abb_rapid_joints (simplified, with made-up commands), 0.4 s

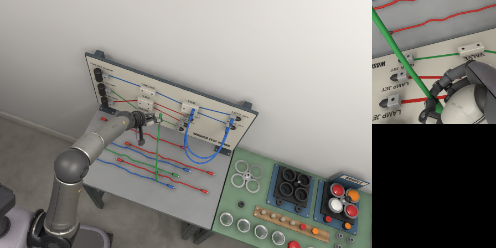R joints 152 6 -17 99 -53 -18 -69, 552 -401 281, 41 -88 -25, 33 40 -86, 0, tips 14 31 90, 16 46 91, 5 38 53, -8 36 46. Torso joints 844. Base. Camera -23 -455 1443, 45 -3 -89, 15 -98 11
MoveAbsJ [152.2,6.1,-17.0,99.2,-52.9,-17.8,-69.3], v10, fine, tool0;
g_MoveTo 0.0;
Set_thumb [13.9,31.3,90.0];
Set_index [16.2,45.8,91.3];
Set_middle [5.5,37.6,52.5];
Set_ring [-8.3,36.4,46.4];
Set_torso [844.5];
Set_base [0.0,0.0,0.0];

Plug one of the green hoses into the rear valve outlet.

MoveAbsJ [134.7,6.9,-6.1,90.7,-47.0,-26.0,-68.4], v300, fine, tool0;
Set_thumb [15.9,37.3,87.0];
Set_index [17.1,39.8,88.3];
Set_middle [5.5,37.7,52.5];
Set_ring [-8.2,36.5,46.3];
Set_base [0.0,-0.2,0.0];
